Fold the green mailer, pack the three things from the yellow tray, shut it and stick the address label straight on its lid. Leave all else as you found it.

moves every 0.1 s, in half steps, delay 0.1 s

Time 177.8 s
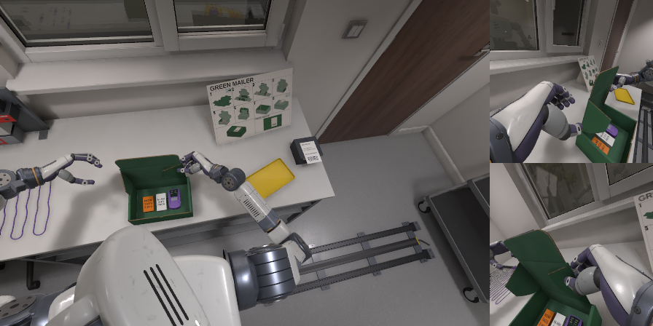C563 R463715347413546483473482595000t514538623i521553625m502550624r487549621l472550609e568711273 L394702332572570495467528410044t515483625i521424625m504424625r488423622l472421609e339664234

L498472482518522523500
L507476477522522522500
Rt498535481 L512478473524522521500
L515480470524522521500
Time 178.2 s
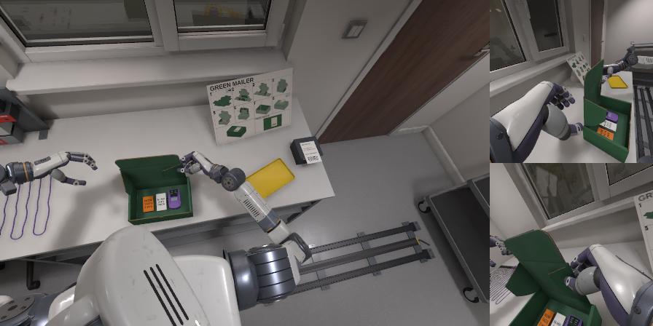C563 R463715347413545483473482595000t514538623i521553625m502550624r487549621l472550609e568711273 L393697328558581496449532421044t515483625i521424625m504424625r488423622l472421609e338660232

L514480468524520521500
L517480469526520521500
L516478471526520521500
L513482481520516514500
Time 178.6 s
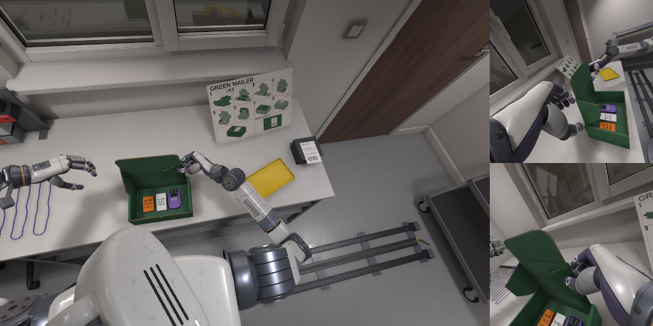C563 R463715347412545483473482595000t514538623i521553625m502550624r487549621l472550609e568711273 L396693321545589504433536435044t515483625i521424625m504424625r488423622l472421609e336654227

L506492492
Rt497534481i498477487m503486491
hold
hold
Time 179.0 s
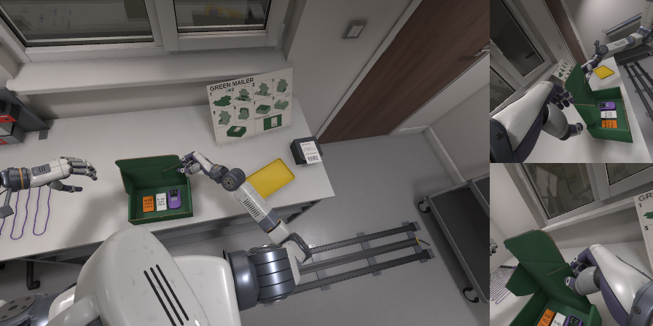C563 R463715347413546483473482595000t514538623i521553625m504550624r487549621l472550609e568711273 L397691319541591507428537441044t515483625i521424625m504424625r488423622l472421609e336653226

Rm501488493
hold
hold
L499502504
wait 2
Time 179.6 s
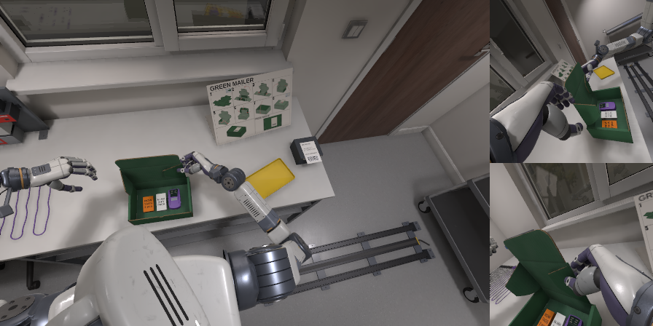C563 R463715347413546483473482595000t514538623i520553625m504551624r487549621l472550609e568711273 L397692320541591507428537441044t515483625i521424625m504424625r488423622l472421609e336653226

Rt496534482
hold
Lt501499500i500498500
Lt521489500i501485500m500493502r500498500
Lt545468490i502465494m500476504r499488501l498495500
Lt550447473i504448481m500444492r497467498l494482495
Lt528436458i504455477m500441482r496449488l491470487
